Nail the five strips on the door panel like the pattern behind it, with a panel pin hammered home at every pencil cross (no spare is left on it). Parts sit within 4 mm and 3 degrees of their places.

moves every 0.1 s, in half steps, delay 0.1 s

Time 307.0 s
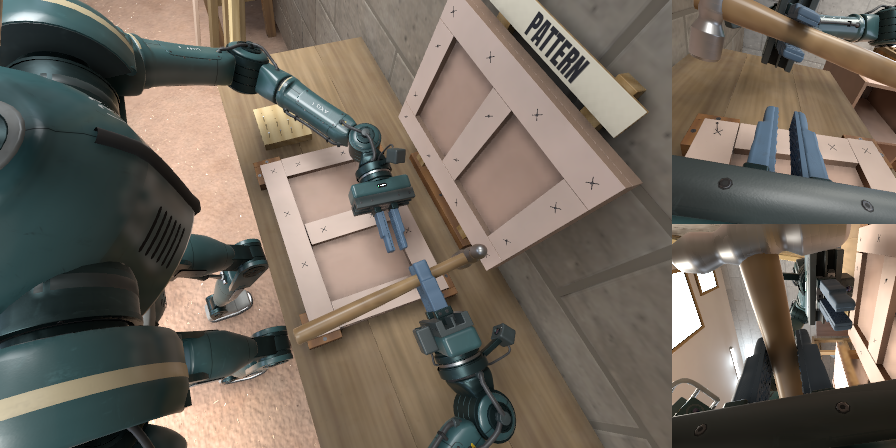C564 R541626291468496594503600506023e501615192 L538632301525516405403500475013e464616396

R508350487540488473500
R503462496509496491500
R488652510460512525500e490512501
R494552501489504509500e496502497
R508348487540488473500e516482502
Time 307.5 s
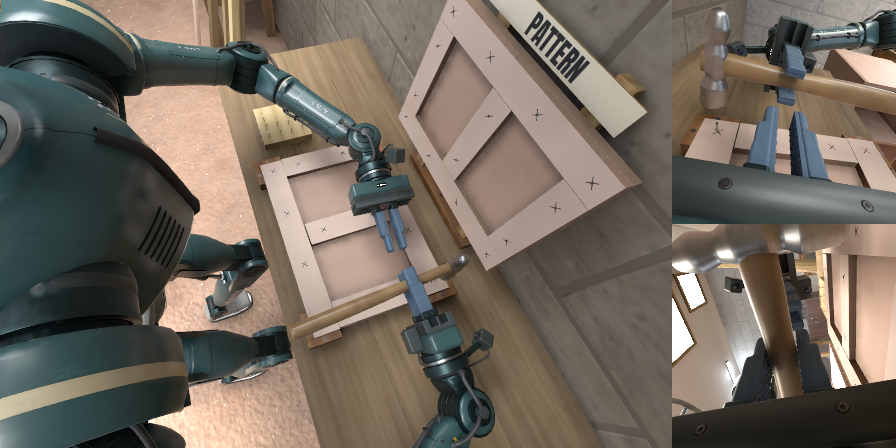C564 R541634291470500595499600500024e501614192 L539632301525517405403499475013e464616396

R502454498511496491500e506494501
R488652514458514526500
R490602511
R500428500498502502500
R500410498507498495500
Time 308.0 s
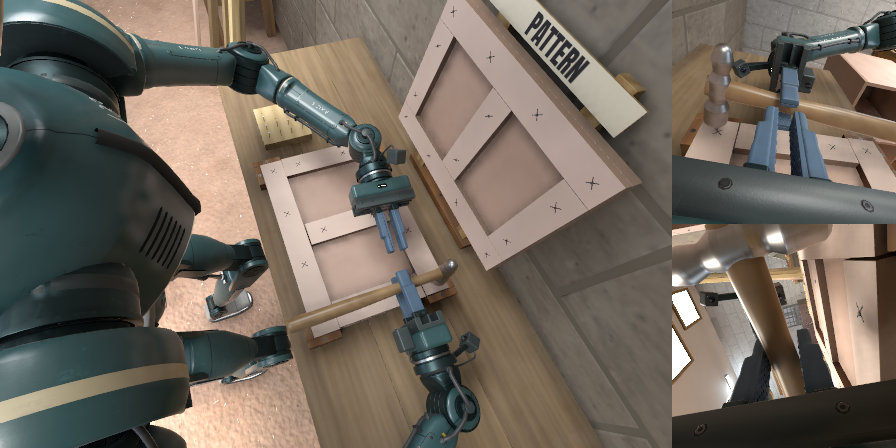C564 R541631292472502596497600497023e501611190 L539632301525516405403499475013e464616396

R500456500
R500494500
hold
R496488497503498496500
R486436484512490486500
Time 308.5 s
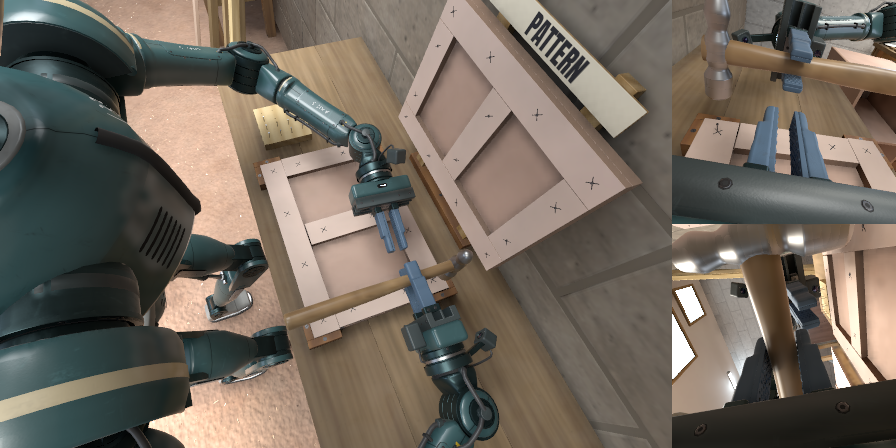C564 R541622292471500596499600500023e502610189 L539632301525516405403499475013e464616396

R479414477517484480500
R499556506486496512500
R522692533458510543500
R505552509490502511500
R480354473533490466500e493460467
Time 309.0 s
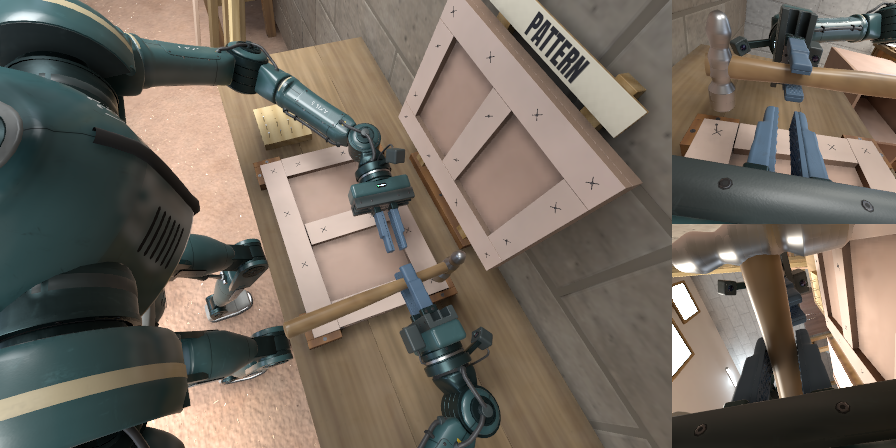C564 R541633293467504594491599492024e503612192 L539632301525516405403499475013e464616396

R493462491505498491500
R518652527466510529500
R505552509490502511500
R479350475533490468500
R491462493507498491500
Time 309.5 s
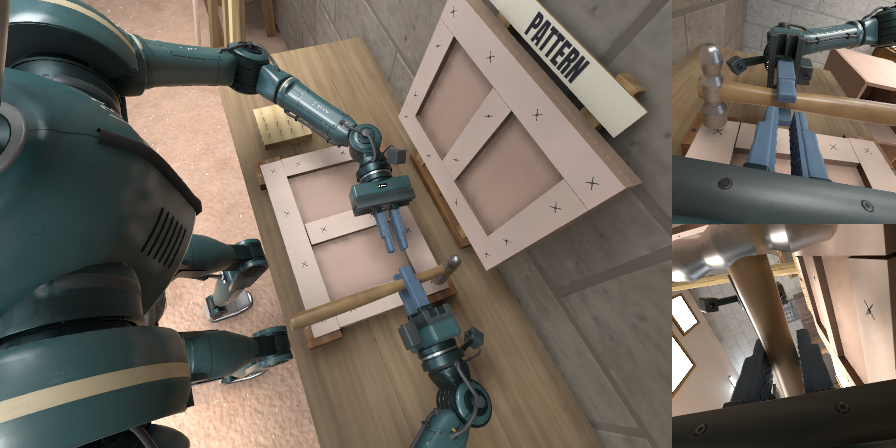C564 R539617290464498593503600503023e502609189 L539632301525516405403499475013e464616396

R518656527467512532500
R507552509492502511500e503508508
R478348473533488466500
R491460491505498491500
R518654527465512533500
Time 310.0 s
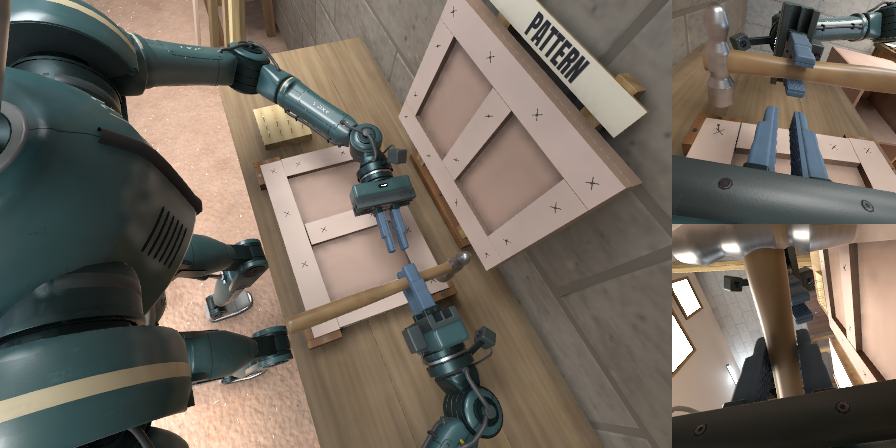C564 R539614289464497593506600505023e502609189 L538631301525516405403500475013e464616396

R507550509492502513500
R478350473533488468500
R491462491505498491500
R518654527465510531500
R507550509492502511500e505510509
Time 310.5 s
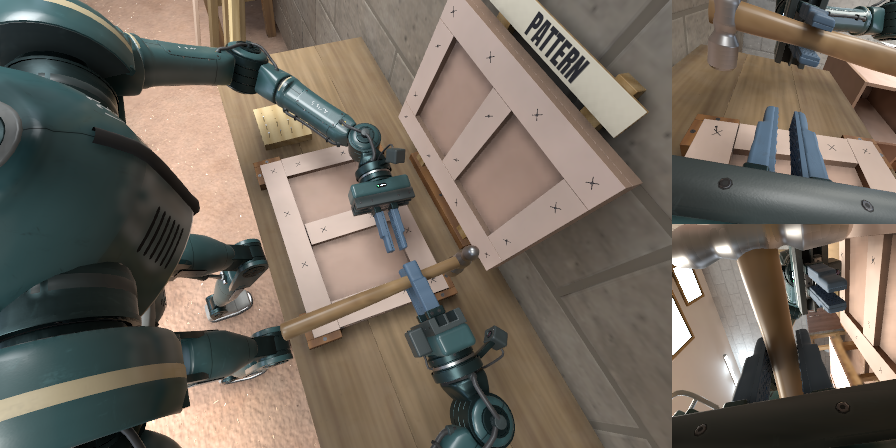C564 R540626291466503594497600496023e503613192 L538631301525516405403500475013e464616396

R477350475533490468500
R491460491505498491500
R518652527468510530500
R507550509492502511500
R477350475533490468500
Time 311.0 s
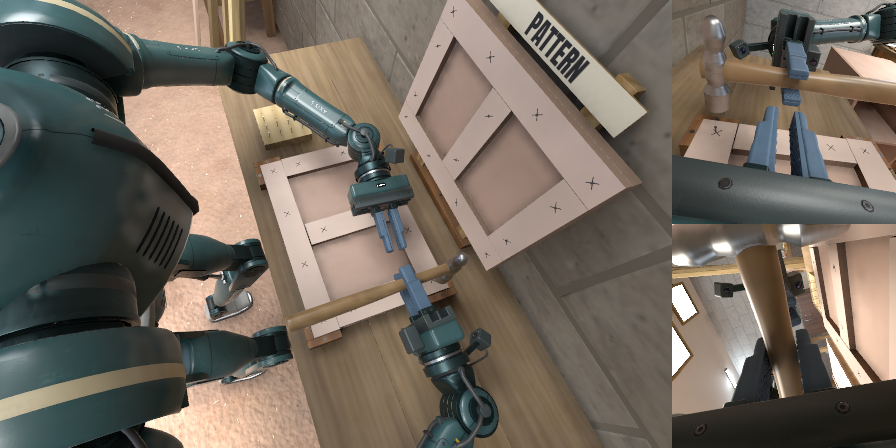C564 R542635293468505595490599492025e503613192 L539632301525517405403499475013e464616396

R489458490505498491500
R518654527465510531500e513530534
R507550507492502511500
R480348473535490467500
R489456490505498491500
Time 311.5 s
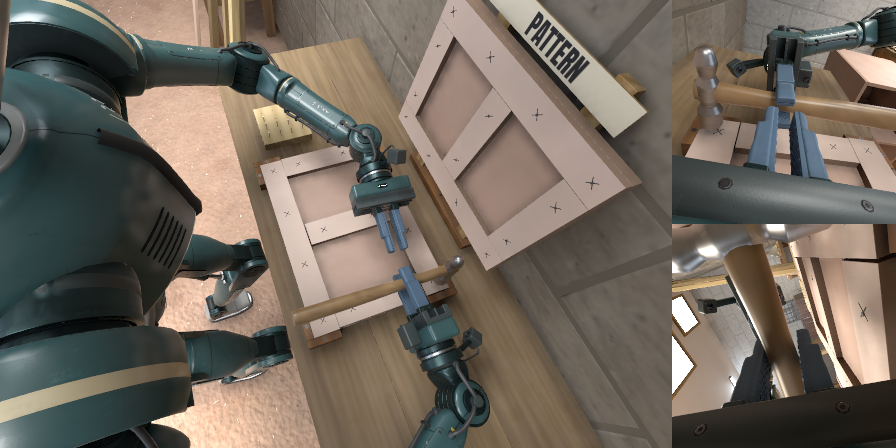C564 R540624291466500594497600499024e502609189 L539632301525516405403499475013e464616396

R518650529463510531500
R520602527470510528500
R502422502501502496500
R489398490508498489500
R495456495
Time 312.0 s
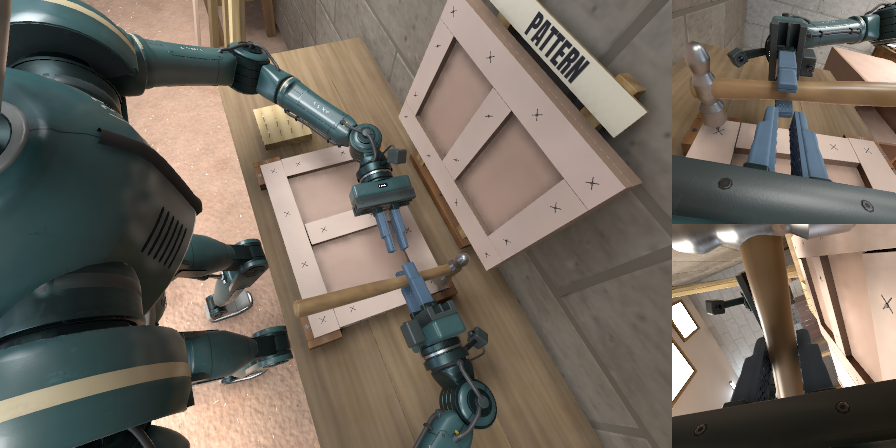C564 R541621292469506595494599491023e503608189 L538632301525516405403500475013e464616396

hold
hold
R482442481520490485500
R472422472531484478500
R496564501493496507500e504514513
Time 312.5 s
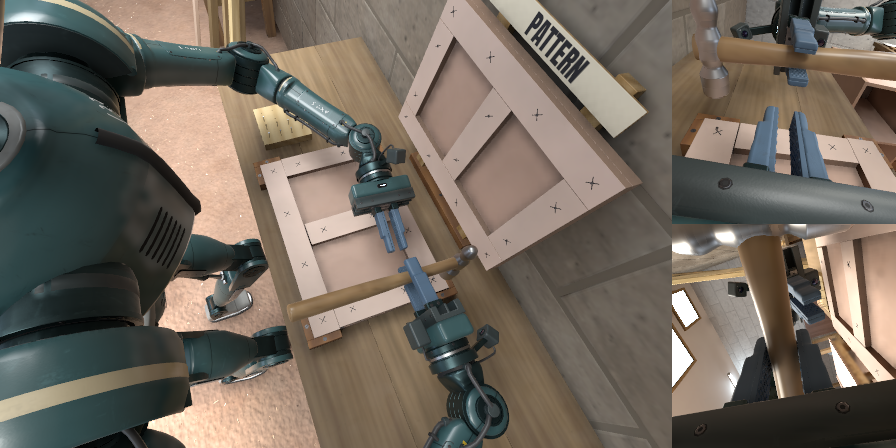C564 R539613290464499593500600501023e502607188 L539632301525516405403499475013e464616396

R519700535457510536500
R505554511490502511500
R480348471537492469500
R491458489503498490500
R516654529462508527500
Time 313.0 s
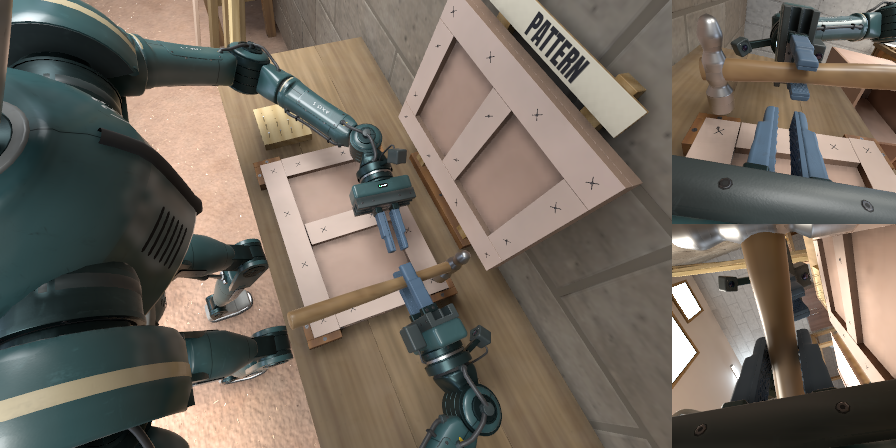C564 R538614289463498593501600502023e503608189 L538632301525516405403500475013e464616396

R507550511492502511500
R482346471539492469500e487462464
R491456489507498491500e498480486
R516654529464508527500
R507548509492502511500
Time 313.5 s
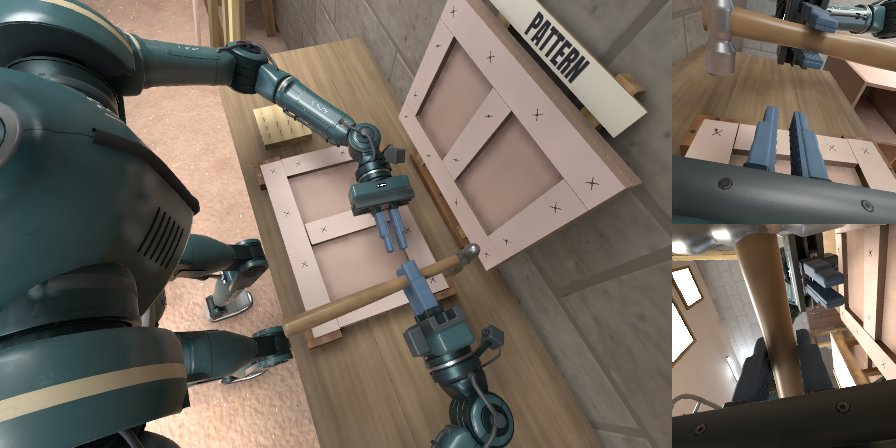C564 R540632292465507594488599488024e504612192 L539632301525516405403499475013e464616396

R480350471536492471500
R489460490505498491500
R516650529464508527500
R507546509492502511500
R482352471537492469500e489462466
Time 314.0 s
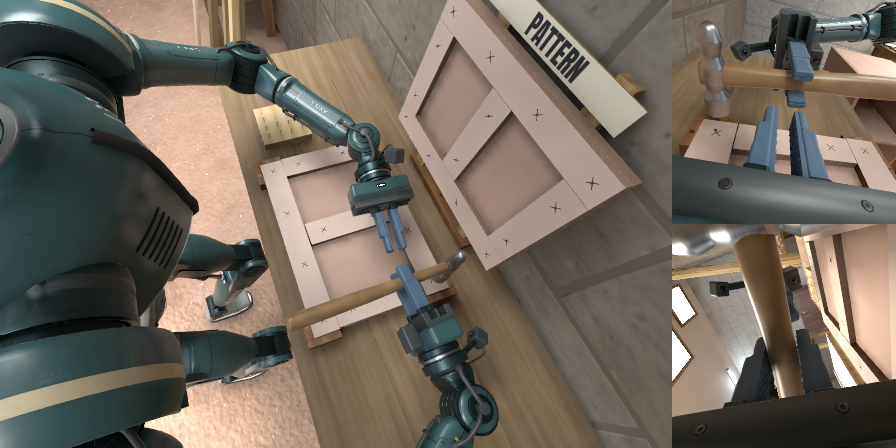C564 R540634293466507594487598488024e503612192 L539632301525516405403499475013e464616396

R491462491505498491500e500480488
R516656531462508529500
R507548511492500511500
R480350471537492469500
R491460489505498493500
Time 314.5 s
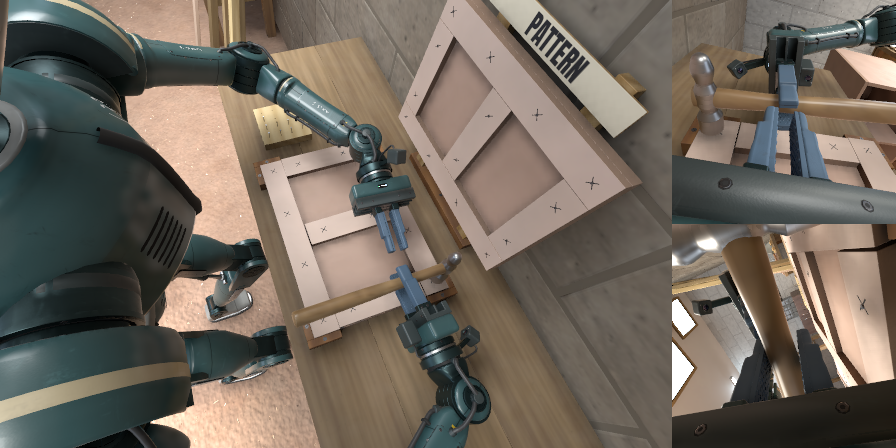C564 R539624291464502593493600495024e502608189 L539632301525516405403499475013e464616396

R516656529464508527500
R507552511492502511500
R480350473536492471500e489462464
R491460491505498491500
R518652529464508527500
